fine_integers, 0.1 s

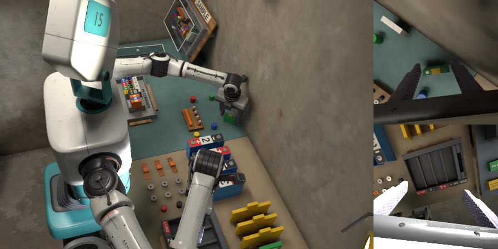R 289 -330 267, 0 0 -100, -42 -91 0, 128. L 650 195 40, 20 17 -97, 67 -74 1, 70. Base. Camera 58 -750 1187, 25 62 -75, 95 -31 6
28930,-33006,26711,30662,-6794,-14,12800,64986,19451,4047,-28250,-10906,-3797,6986,0,0,0

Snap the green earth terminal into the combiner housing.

28924,-33000,26714,30662,-6793,-13,12800,64987,19451,3947,-28250,-10907,-3797,4686,0,6,0
